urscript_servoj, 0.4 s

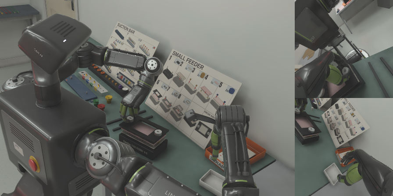R joints 137 91 -118 126 93 -69 12, 382 -328 966, 1 0 -100, 91 43 1, 40, tips 15 19 124, 24 74 125, 6 74 125, -10 40 66, -21 40 59. L joints 97 17 -95 83 131 -104 -114, 384 52 909, -1 0 -100, 100 -5 -1, 20, tips 15 -28 124, 24 -62 125, 6 -64 125, -11 -43 56, -22 -42 51. Torso joints 320. Base. Camera -315 -624 1563, 66 56 -50, 67 -74 5
servoj([2.3852, 1.5967, -2.0525, 2.2077, 1.6238, -1.2071, 0.2079]) # right
rq_move(149) # right
set_thumb([0.015, 0.019, 0.124]) # right
set_index([0.024, 0.074, 0.125]) # right
set_middle([0.006, 0.074, 0.125]) # right
set_ring([-0.010, 0.040, 0.066]) # right
set_little([-0.021, 0.040, 0.059]) # right
servoj([1.6935, 0.2912, -1.6605, 1.4427, 2.2829, -1.8212, -1.9860]) # left
rq_move(201) # left
set_thumb([0.015, -0.028, 0.124]) # left
set_index([0.024, -0.062, 0.125]) # left
set_middle([0.006, -0.064, 0.125]) # left
set_ring([-0.011, -0.043, 0.056]) # left
set_little([-0.022, -0.042, 0.051]) # left
set_torso([0.320])
set_base([0.000, 0.000, 0.0000])

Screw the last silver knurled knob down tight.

servoj([2.3855, 1.5945, -2.0520, 2.2061, 1.6249, -1.2075, 0.2085]) # right
set_middle([0.006, 0.073, 0.125]) # right
servoj([1.7120, 0.4141, -1.6776, 1.5346, 2.3334, -1.5964, -1.6805]) # left
rq_move(184) # left
set_thumb([0.015, -0.024, 0.125]) # left
set_index([0.025, -0.067, 0.125]) # left
set_middle([0.006, -0.068, 0.125]) # left
set_ring([-0.011, -0.044, 0.055]) # left
set_base([0.000, 0.000, 0.0002])
